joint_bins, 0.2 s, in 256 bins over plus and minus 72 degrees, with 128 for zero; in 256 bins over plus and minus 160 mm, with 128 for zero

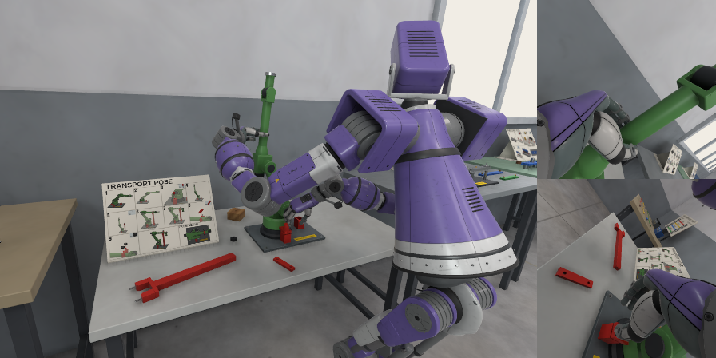R joints 43 4 -59 104 13 -65 -23, 389 159 134, 39 -2 -92, 17 98 5, 33, tips 15 23 125, 24 71 125, 6 71 125, -10 40 66. L joints 52 42 2 89 109 -62 33, 557 238 468, 0 -100 -8, -100 0 -2, 28, tips 15 -24 124, 23 -67 125, 4 -67 125, -10 -43 55. Torso joints 462. Base. Camera -475 710 614, 86 -42 -29, -43 -90 4

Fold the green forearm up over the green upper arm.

128 128 128 128 128 128 128 89 128 128 128 128 128 128 128 128 128 128 128 128 126 126 132 121 134 124 122 36 128 128 128 128 128 128 128 128 128 128 128 128 128 128 128 128
